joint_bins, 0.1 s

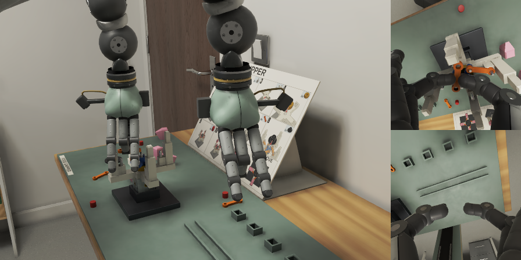R joints 123 47 -127 111 -71 16 -106, 502 -287 181, 1 0 -100, -26 -97 0, 20, tips 0 -20 129, 23 101 131, 0 18 130, -23 102 129. L joints 108 9 -107 115 -70 10 81, 400 -8 144, 0 1 -100, 41 91 1, 2, tips 0 12 129, 23 -79 145, 0 -8 131, -23 -84 143. Torso joints 781. Base. Camera 172 -856 479, 40 86 -32, 90 -43 -4

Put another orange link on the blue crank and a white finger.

128 128 128 128 128 128 128 39 128 128 128 128 128 128 128 128 128 128 128 128 127 127 127 129 128 125 129 0 128 128 128 128 128 128 128 128 128 128 128 128 128 128 128 128
